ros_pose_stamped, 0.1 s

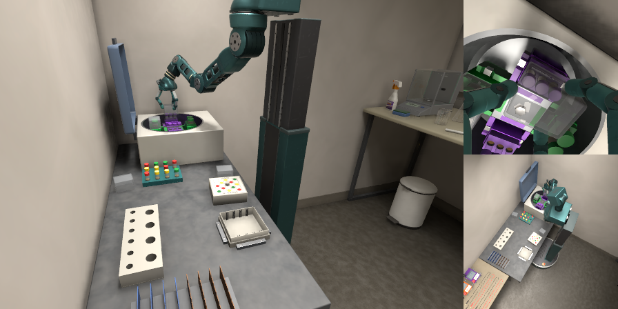R 282 -533 247, 0 0 -100, -100 9 0, 62, tips 0 -39 152, 35 20 152, -34 20 152. Base. Camera 526 893 610, -37 -83 -42, -92 40 3
pose: {position: {x: 0.2824, y: -0.5333, z: 0.2471}, orientation: {x: -0.675, y: 0.738, z: 0.001, w: 0.001}}
gripper: {position: 0.0623}
thumb: {thumb_x: 0.0000, thumb_y: -0.0386, thumb_z: 0.1516}
index: {index_x: 0.0348, index_y: 0.0201, index_z: 0.1522}
middle: {middle_x: -0.0342, middle_y: 0.0198, middle_z: 0.1520}
base: {forward: 0.0000, left: 0.0000, turn_left: 0.000}

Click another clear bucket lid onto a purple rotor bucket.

pose: {position: {x: 0.2832, y: -0.5328, z: 0.2380}, orientation: {x: -0.675, y: 0.738, z: 0.000, w: 0.000}}
gripper: {position: 0.0476}
thumb: {thumb_x: 0.0000, thumb_y: -0.0238, thumb_z: 0.1469}
index: {index_x: 0.0128, index_y: 0.0101, index_z: 0.1450}
middle: {middle_x: -0.0132, middle_y: 0.0098, middle_z: 0.1458}
